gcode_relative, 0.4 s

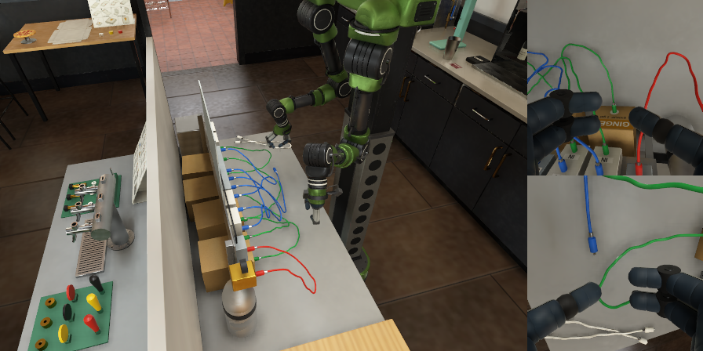R 250 -213 174, 28 -5 -96, 96 3 28, 23, tips 0 -20 130, 12 19 130, -12 19 131. L 310 417 351, 0 -18 -98, 20 96 -18, 23, tips 0 20 130, 12 -19 130, -12 -19 131. Base. Camera 657 1143 1229, -18 -73 -66, -97 26 -2

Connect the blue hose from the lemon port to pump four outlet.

T1 G91 G1 X0.7 Y0.4 Z-89.4 A-1.0 B12.0 C-0.3 S22.3
T2 G91 G1 X0.0 Y0.0 Z0.0 A0.0 B0.0 C0.0 S22.4
